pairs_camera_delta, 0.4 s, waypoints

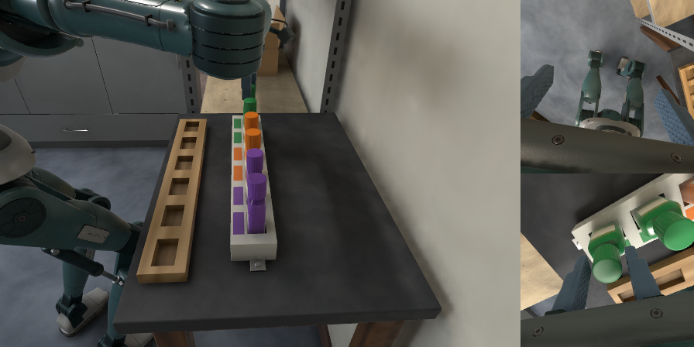R -26 -193 742, -2 80 60, -21 59 -78, 38. L -420 -632 784, -2 80 60, 83 36 -44, 110. Base. Camera 420, 3 -80 -60

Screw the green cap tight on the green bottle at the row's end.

R: position x=+0 y=+0 z=+0 rotation rx=+1.4 ry=-40.7 rz=-30.9 | L: position x=+0 y=+0 z=+0 | base forward=+0 left=+0 turn_left=+0.0
